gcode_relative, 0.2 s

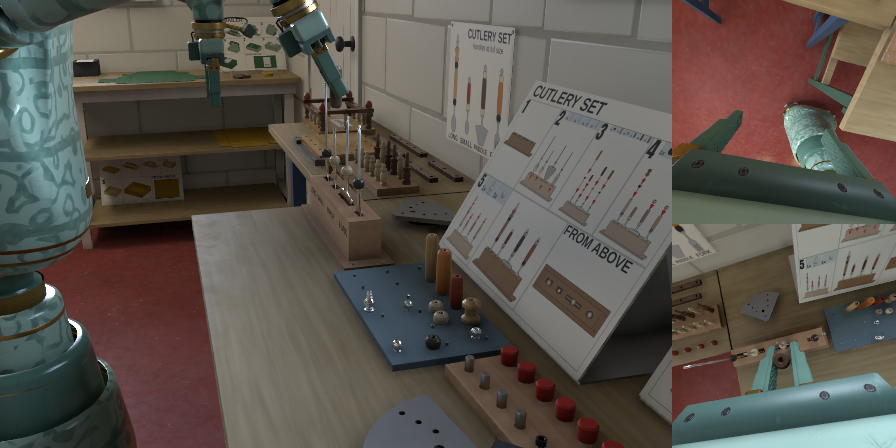R 552 -102 257, 46 -2 -89, -3 -100 0, 18. L 387 317 190, 0 0 -100, 0 -100 0, 110. Base. Camera 295 -1134 402, 22 92 -33, 97 -24 -1

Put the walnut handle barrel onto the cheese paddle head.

T1 G91 G1 X-5.1 Y10.2 Z-0.5 A-0.1 B0.0 C1.5 S0.0
